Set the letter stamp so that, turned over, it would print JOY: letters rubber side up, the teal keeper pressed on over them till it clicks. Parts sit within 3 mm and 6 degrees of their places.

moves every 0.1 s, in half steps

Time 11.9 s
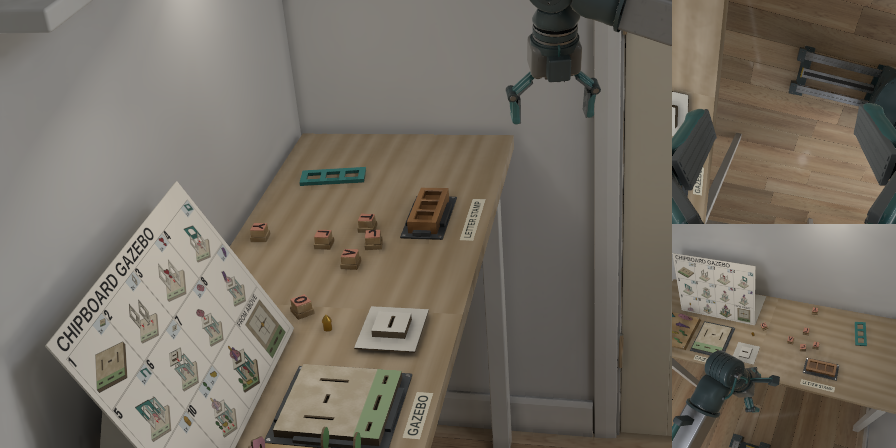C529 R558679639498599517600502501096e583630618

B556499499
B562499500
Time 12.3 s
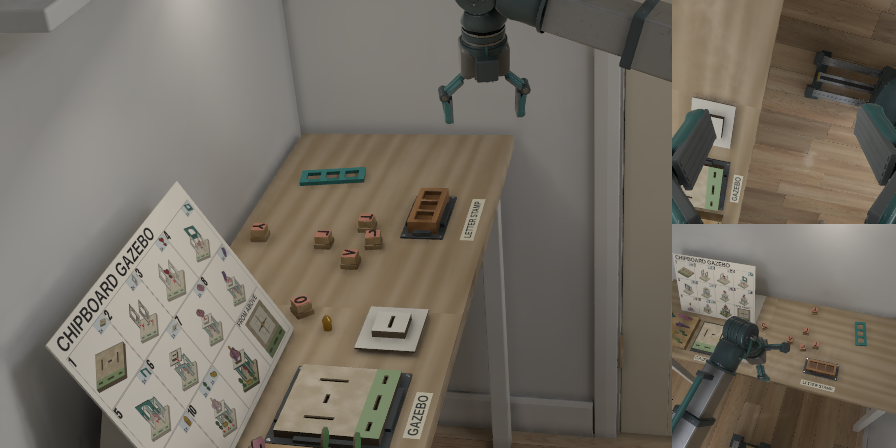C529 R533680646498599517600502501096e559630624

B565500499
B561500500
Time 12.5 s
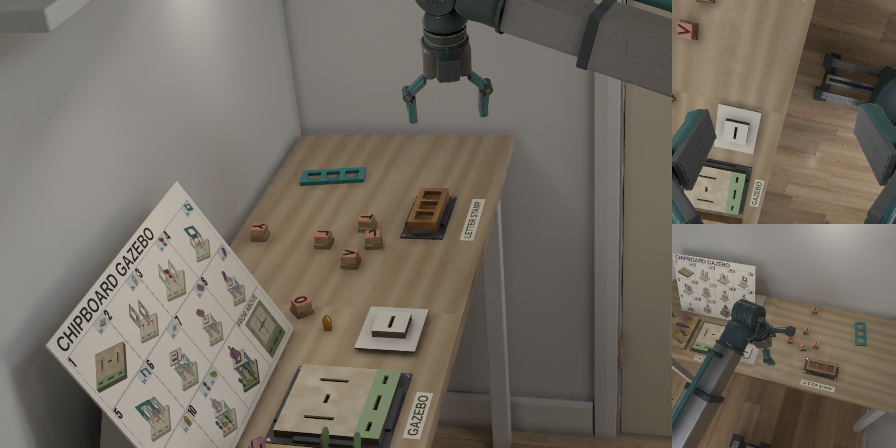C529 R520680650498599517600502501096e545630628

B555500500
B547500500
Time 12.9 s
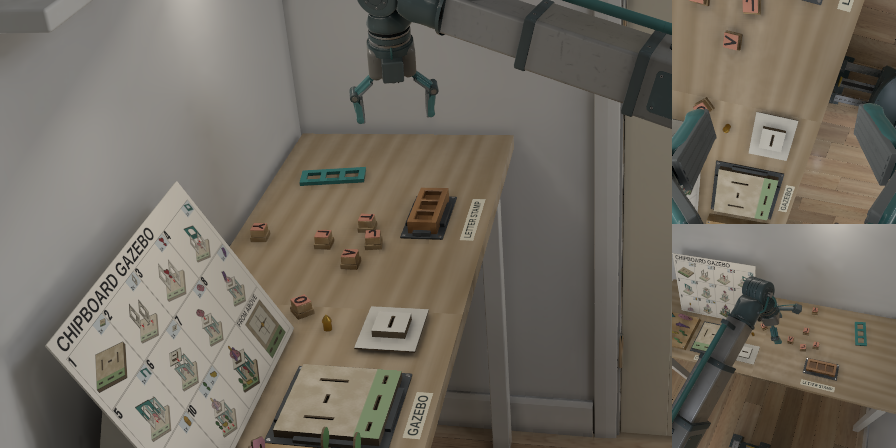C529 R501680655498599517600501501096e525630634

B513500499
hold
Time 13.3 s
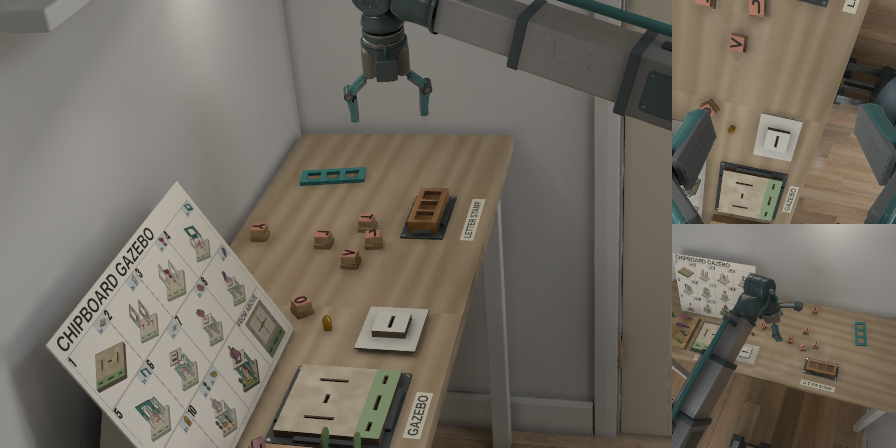C529 R500679656498599517600502501096e522630635

hold
hold
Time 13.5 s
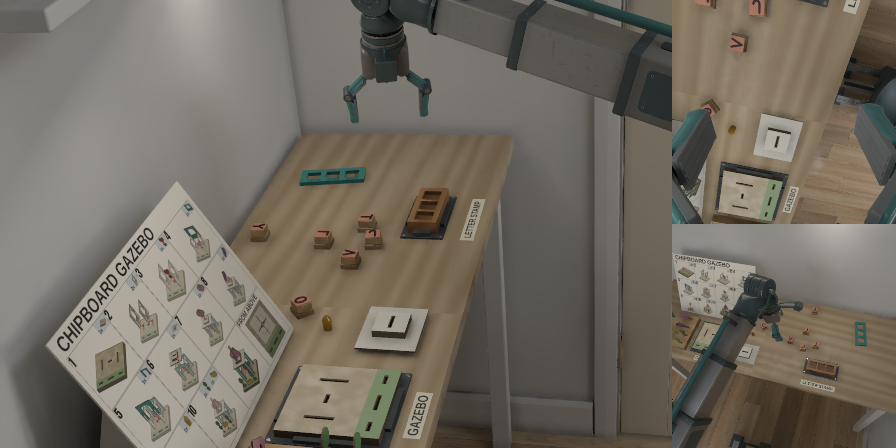C529 R500680656498599517600502501096e522630635

hold
R495530513496520504500
R491562527490542512460
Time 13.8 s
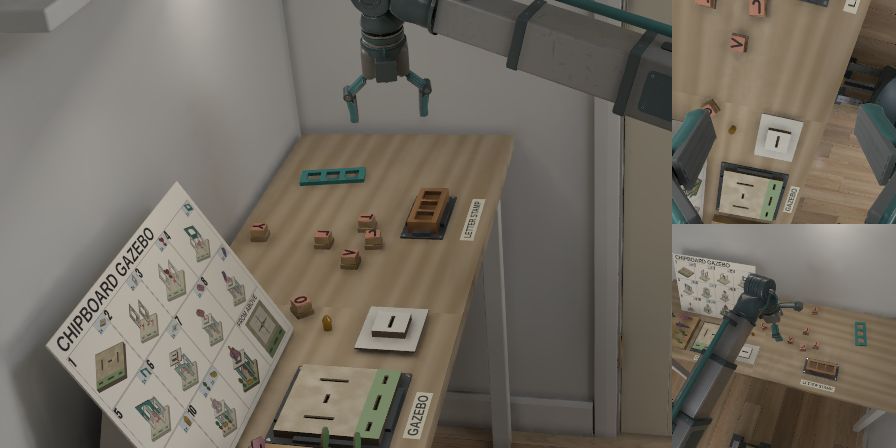C529 R500680656498599516600502499096e522630635

R488590539484566517460
R487598542479580521460
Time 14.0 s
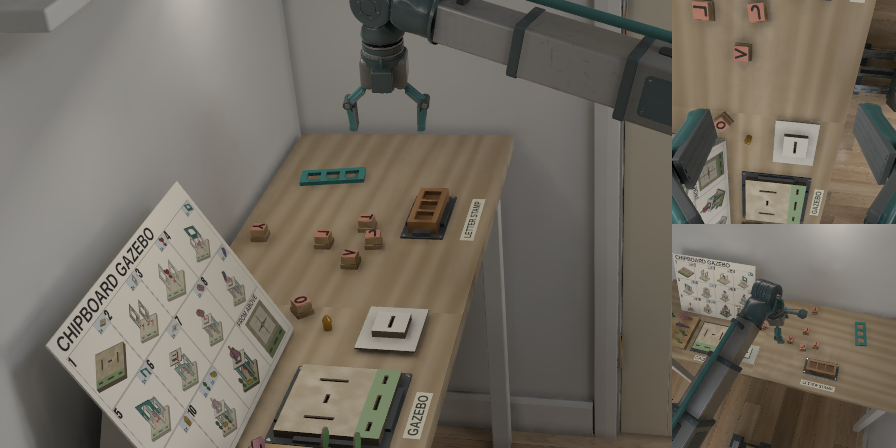C529 R499688659496599513598506481091e522636640

R487598542478588524460
R486594540477590525463
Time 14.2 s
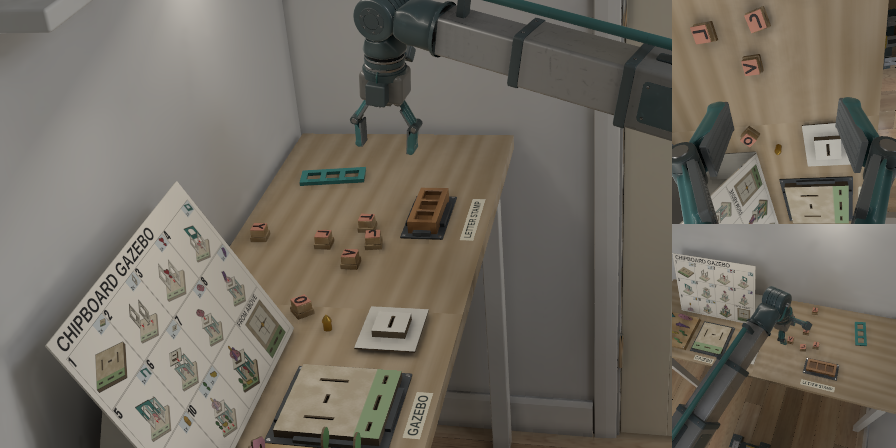C529 R498696663492599508589511456067e523644645

R488590539477592525500
R487588538477592525500
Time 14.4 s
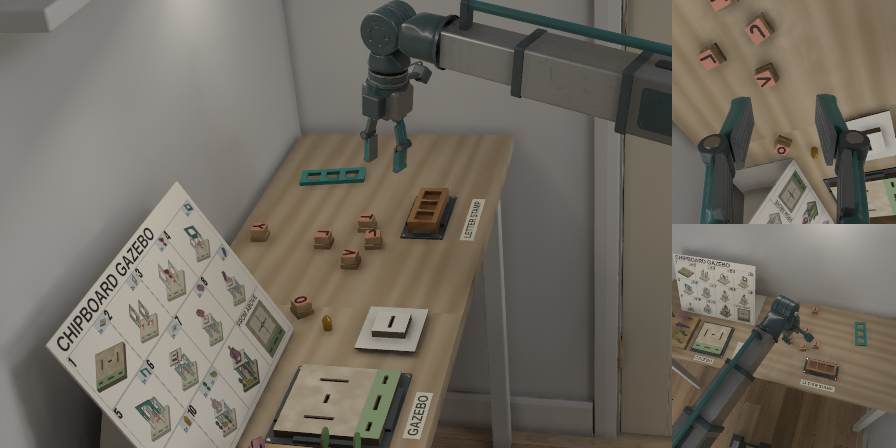C529 R496704666486599504574513433043e525651650

R488588539478592524500
R486590540478592524500
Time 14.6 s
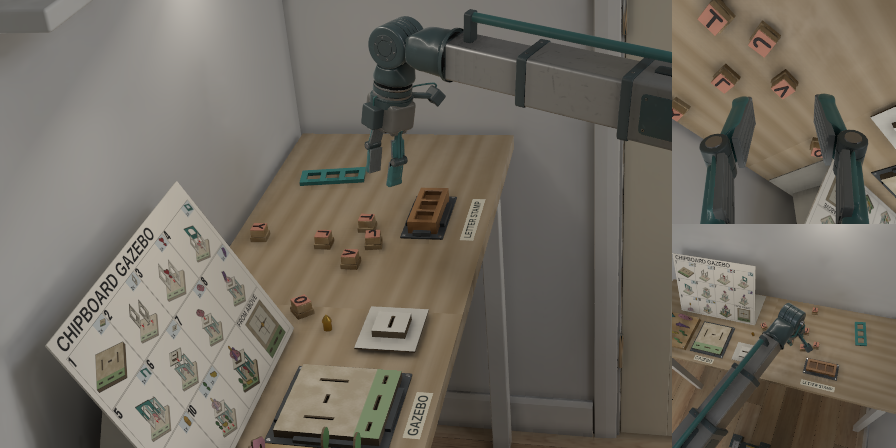C529 R495712670480598502552512415044e527658654

R486594543478590524500
R485598541478586522500
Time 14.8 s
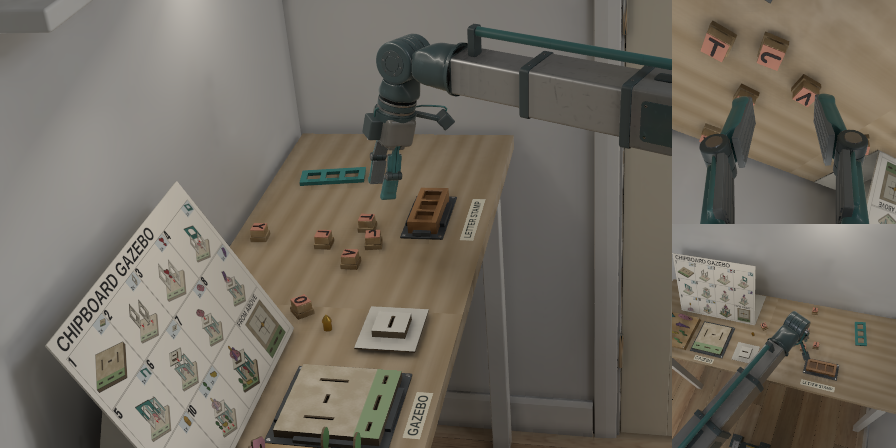C529 R494720673474596502526509404044e529665657

R485592537483572520500
R486578529487554515500
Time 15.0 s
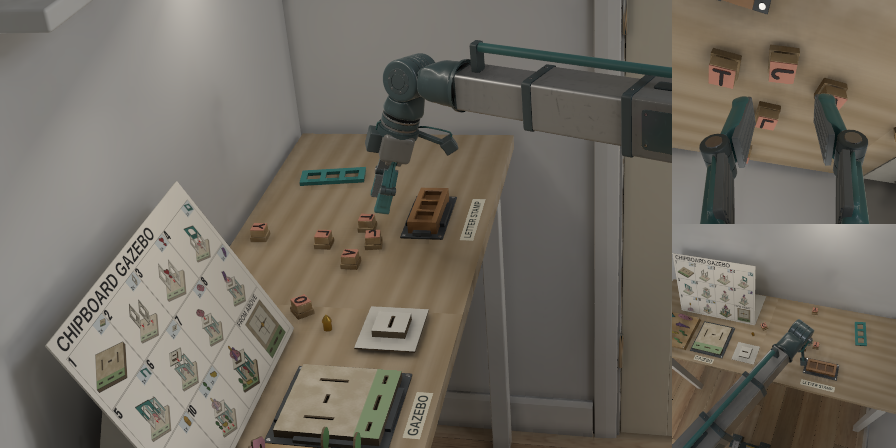C529 R493728677468595503503504400044e530673660

R491548518493532508500
R495522509
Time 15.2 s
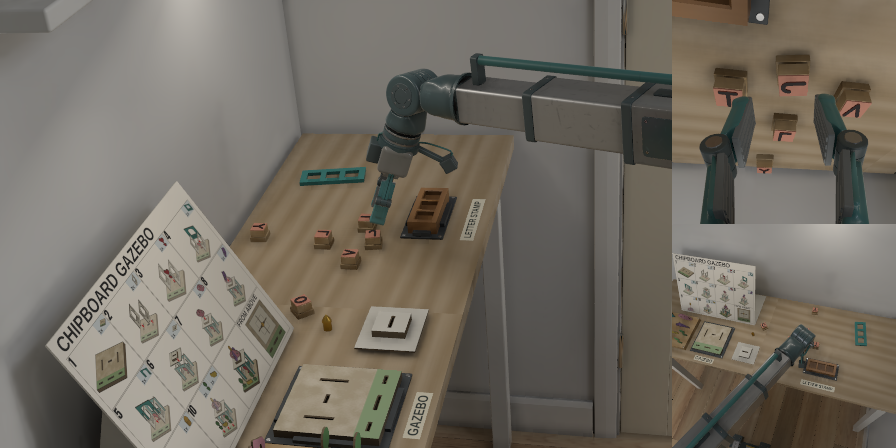C529 R492734679465594504490501400044e531678661

hold
hold
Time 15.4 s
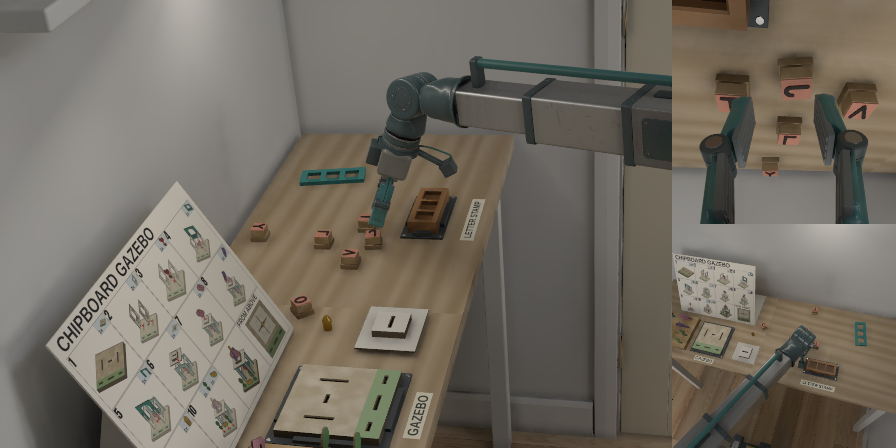C529 R492734679465594504488500401044e531679661

R500500500500500500500
hold
R502496495
R505490487500498500500
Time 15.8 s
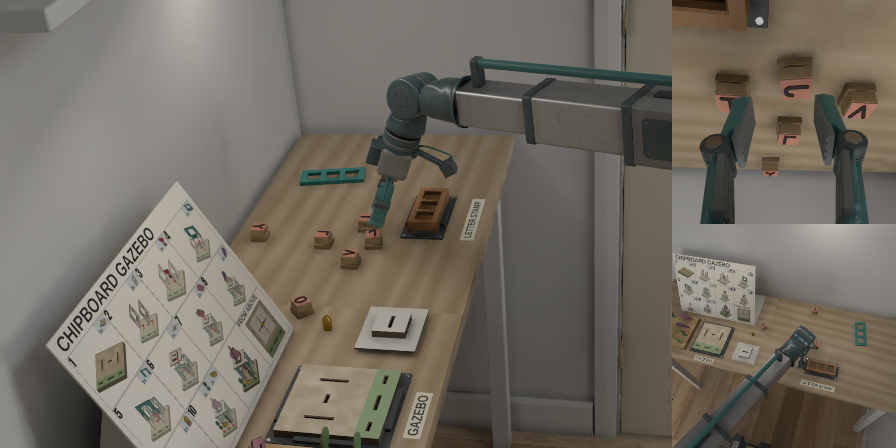C529 R492734679465594504488500401044e531679661

R500500482500496500500
R493522486500494500500
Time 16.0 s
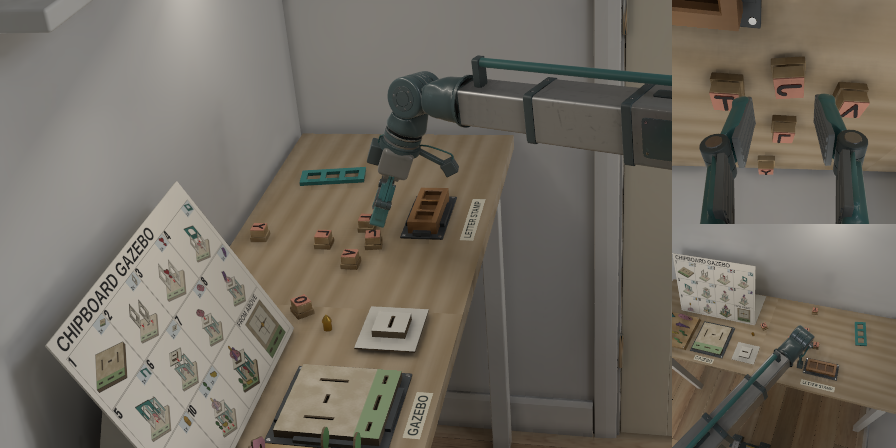C529 R492734677465594504490500401044e531678660

R485544492498494501500
R481550498
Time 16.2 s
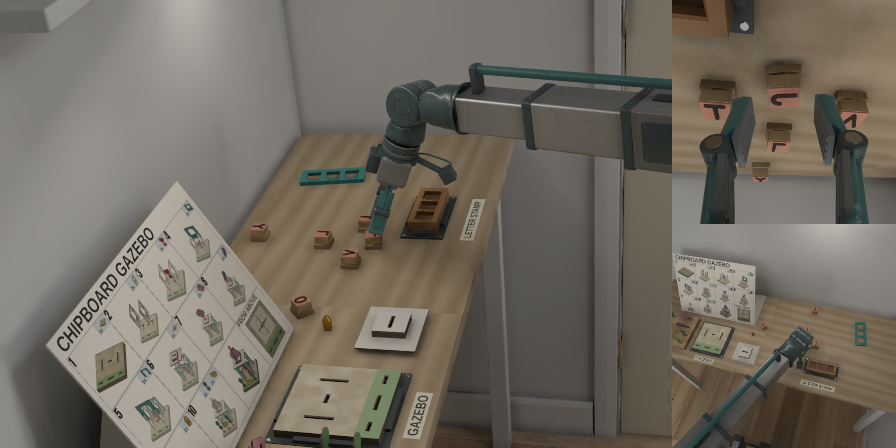C529 R491738676465594503491500400044e530681659

R485542501
R489528501
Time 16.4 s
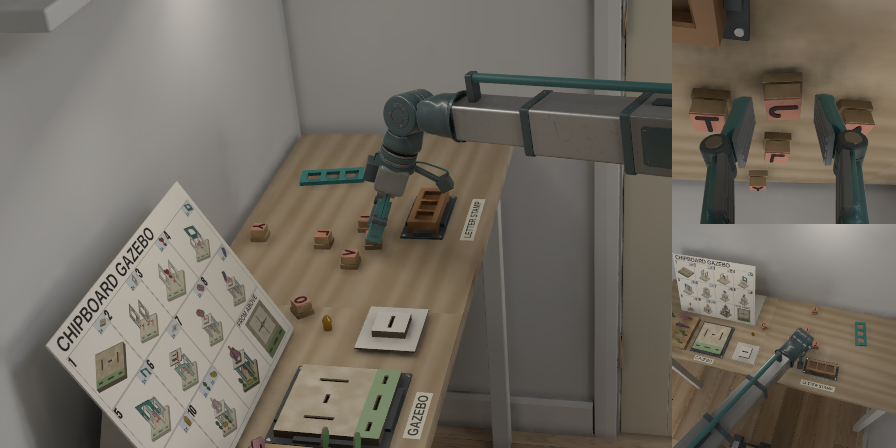C529 R489742676465594502492499400044e529685660

hold
hold
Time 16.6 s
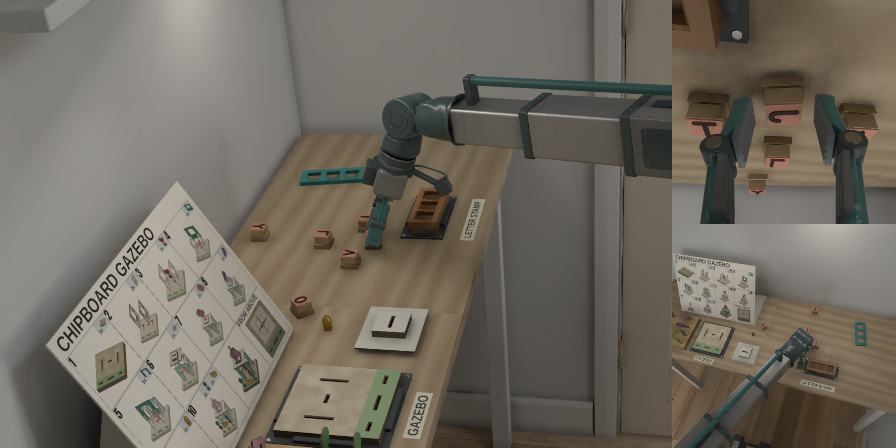C529 R489742677465594502492499400044e528686660

hold
R500500500500500500472
hold
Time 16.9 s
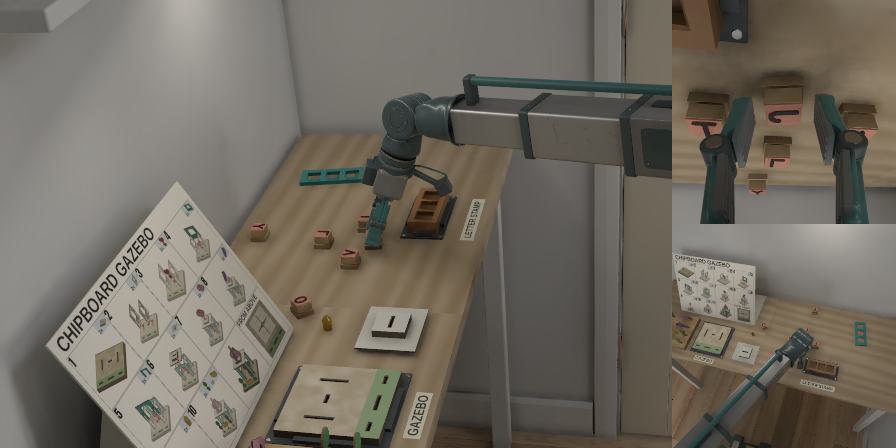C529 R489742677465594502492499400043e528686660

hold
hold
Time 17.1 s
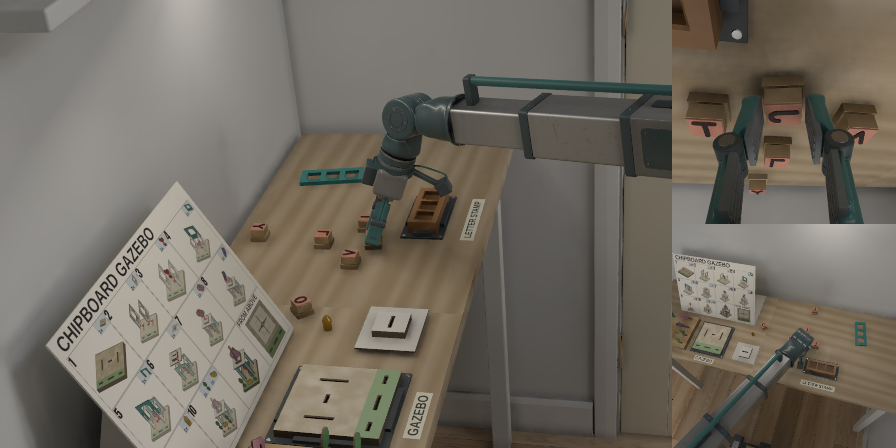C529 R489742677465594502492499400026e528686660

hold
hold
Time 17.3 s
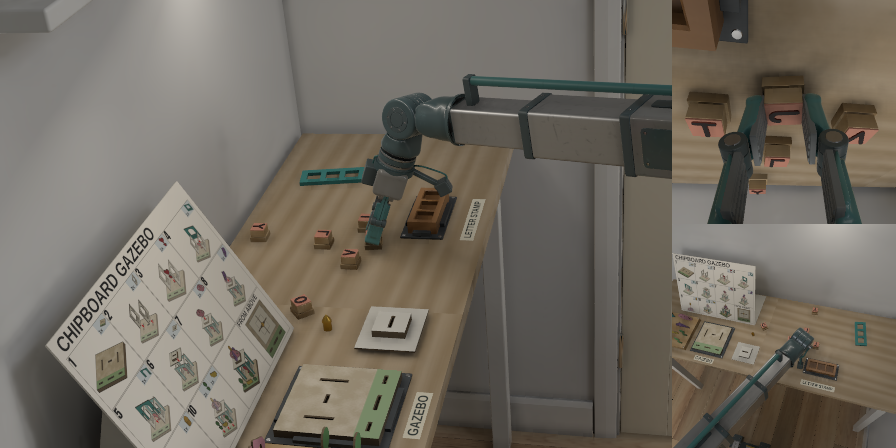C529 R489742677465594502492499400025e528686660

hold
hold
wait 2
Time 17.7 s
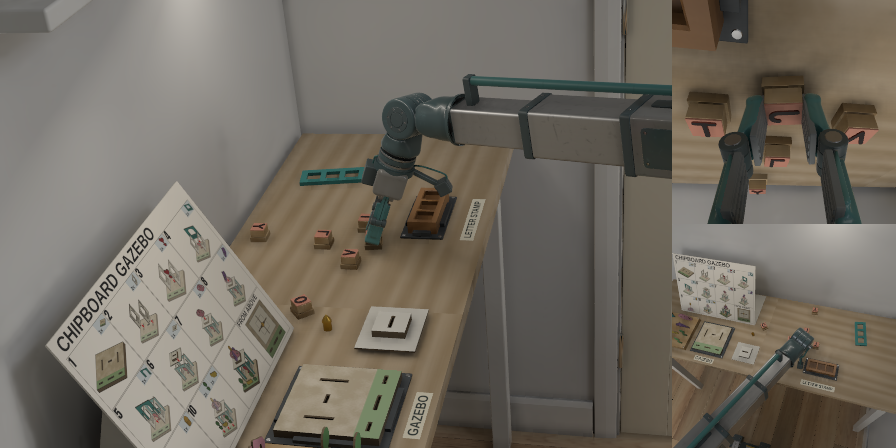C529 R489742677465594502492499400025e528686660

R505472506500520500500
R513446513502540499500
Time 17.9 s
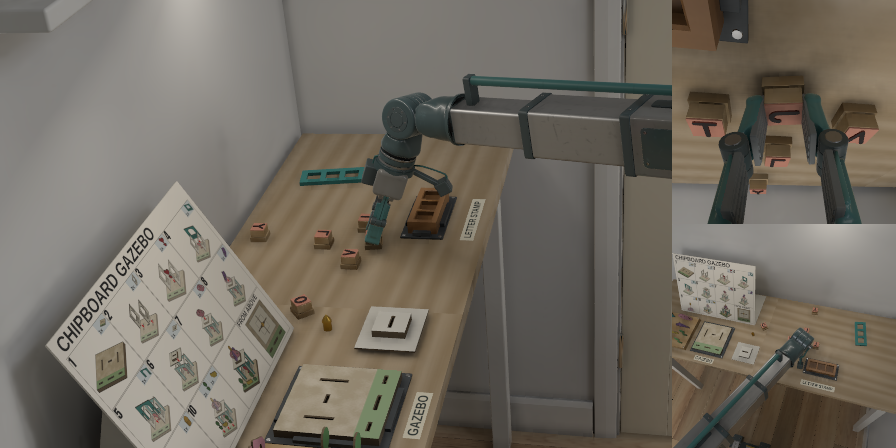C529 R489742677465594503490499401025e528686660

R527434527502564499500
R537444539502580499500
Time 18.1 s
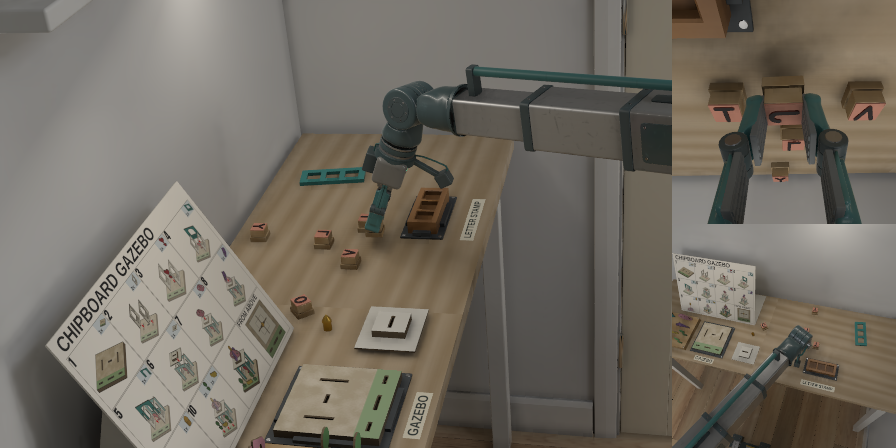C529 R491736678466594509473500404025e529680658

R545462549501590502500
R549476554501594502500
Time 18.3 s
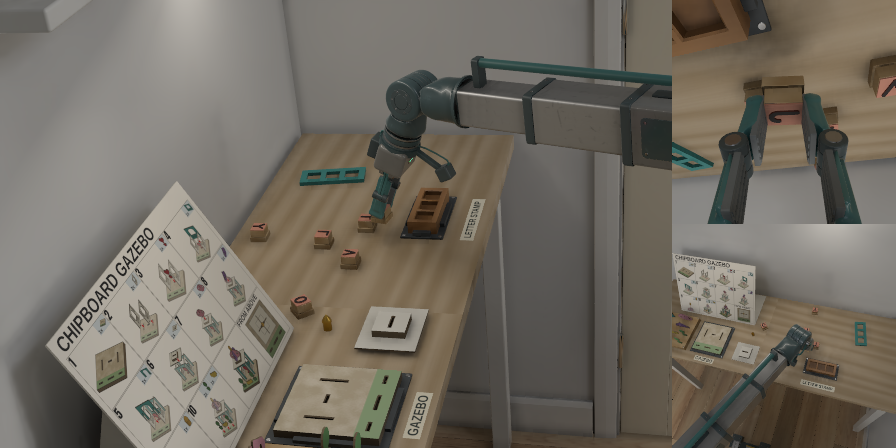C529 R494732683470594517450500414025e531677657

R549488554500596500500
R548494552502596499500
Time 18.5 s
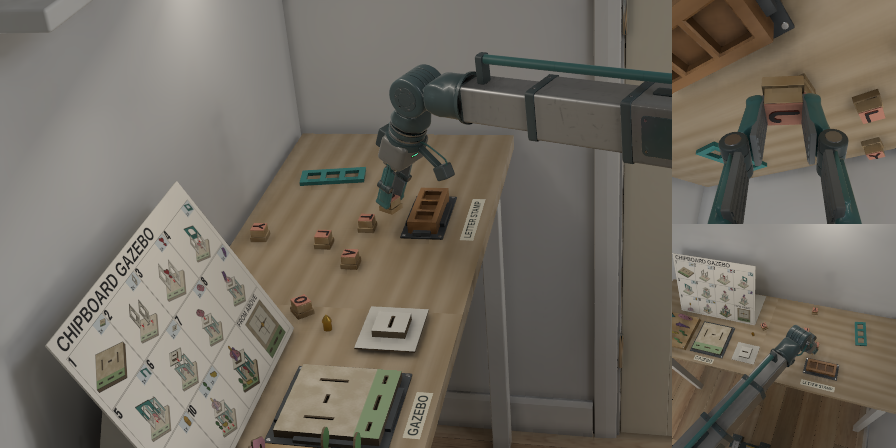C529 R499730687475594525428499431025e532676658

R548498552502596499500
R552500550502596499500
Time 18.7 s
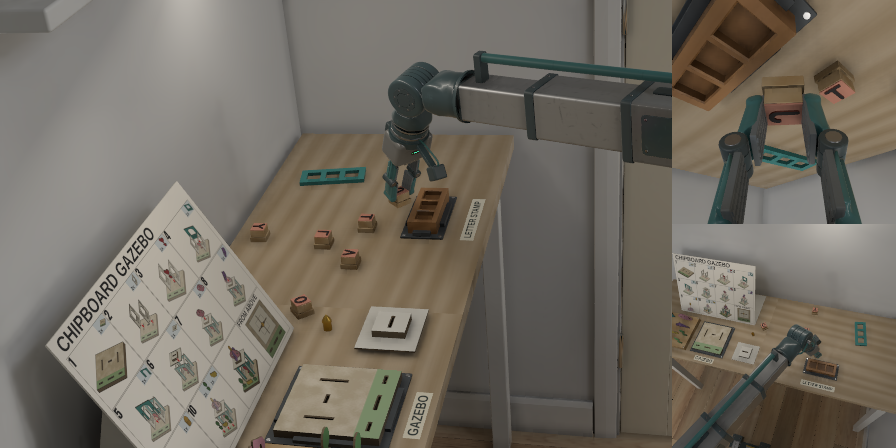C529 R503730692484594531411500454025e531676658

R556502555500596500500
R557506557500594500500
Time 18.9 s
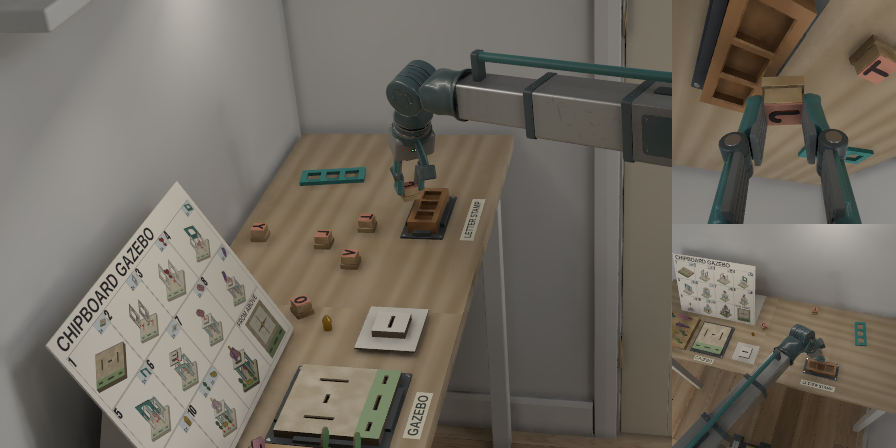C529 R507730696493594534402500480025e530676661

R553512554502582499500
R545518547502568499500
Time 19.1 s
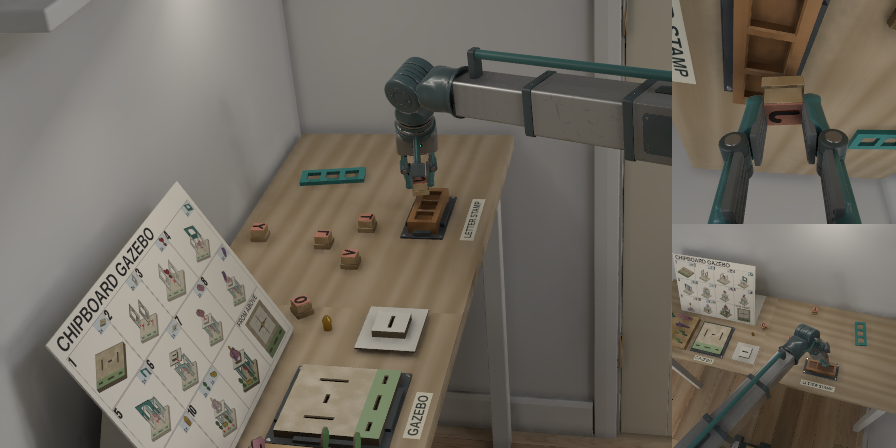C529 R512731701502594535400500507025e530677665

R530516530502544499500
R516510514500522500500
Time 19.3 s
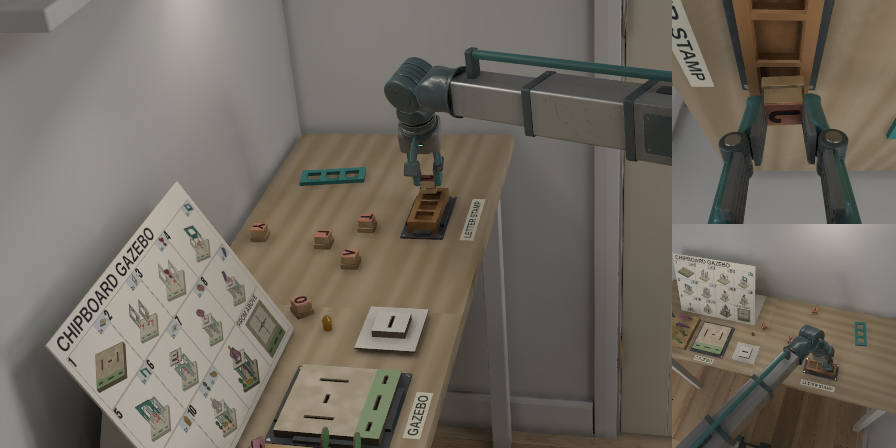C529 R515733704508593535403500523025e529678668

hold
hold
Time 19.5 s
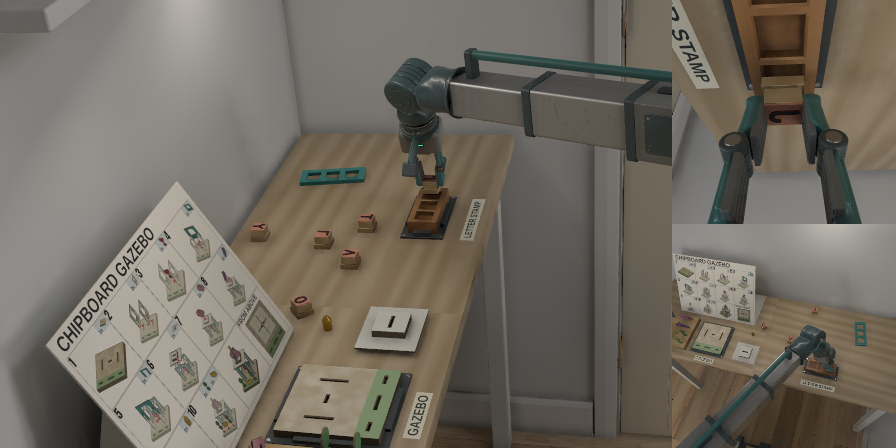C529 R516733705510593534403500526025e529678669

hold
hold
R498504501
